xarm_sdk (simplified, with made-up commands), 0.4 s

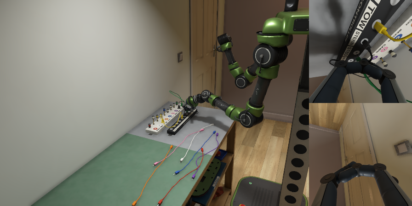R 539 -508 1213, 57 -63 -53, 78 62 9, 0, tips 0 -17 145, 12 -21 97, -12 20 147. L 628 -7 865, 51 -34 -79, 83 42 36, 0, tips 0 10 146, 12 21 97, -12 -10 144. Base. Camera -52 1500 1624, 50 -78 -39, -85 -52 -7
right.set_servo_cartesian([538.5, -507.8, 1212.9, 170.1, 57.2, 120.2])
right.set_gripper_position(0)
right.move_thumb(0.0, -17.5, 145.2)
right.move_index(11.5, -21.3, 97.0)
right.move_middle(-11.5, 19.7, 146.6)
left.set_servo_cartesian([628.4, -7.0, 864.7, 155.6, 29.6, 103.9])
left.set_gripper_position(0)
left.move_thumb(0.0, 9.6, 145.7)
left.move_index(11.5, 21.3, 97.5)
left.move_middle(-11.5, -10.0, 143.8)
base.move(0.0, 0.0, 0.0)

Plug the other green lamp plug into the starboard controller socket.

right.set_servo_cartesian([538.6, -507.7, 1213.1, 170.1, 57.2, 120.3])
right.move_thumb(0.0, -17.4, 144.9)
right.move_index(11.5, -21.2, 97.0)
right.move_middle(-11.5, 19.4, 146.1)
left.set_servo_cartesian([629.6, -6.3, 861.8, 156.7, 26.4, 104.4])
left.move_thumb(0.0, -2.4, 140.8)
left.move_index(11.5, 21.4, 97.8)
left.move_middle(-11.5, 8.0, 135.2)
